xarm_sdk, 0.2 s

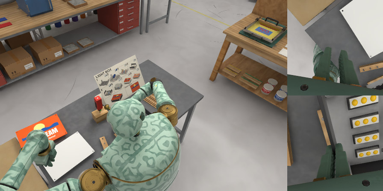R 324 -156 87, 0 0 -100, -2 -100 0, 4. L 323 307 312, -1 0 -100, 64 -77 -1, 15. Base. Camera -282 346 1305, 45 -52 -73, -72 -70 5
right.set_servo_cartesian([324.4, -156.2, 87.1, -179.9, 0.1, -1.0])
right.set_gripper_position(32)
left.set_servo_cartesian([322.8, 307.0, 312.2, -179.4, 0.2, 40.0])
left.set_gripper_position(118)
base.move(0.0, 0.0, 0.0)

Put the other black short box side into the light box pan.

right.set_servo_cartesian([323.4, -155.7, 81.3, -179.8, 0.3, -1.0])
right.set_gripper_position(1)
left.set_servo_cartesian([322.6, 307.1, 312.2, -179.4, 0.3, 40.0])
base.move(-0.1, -0.1, 0.0)
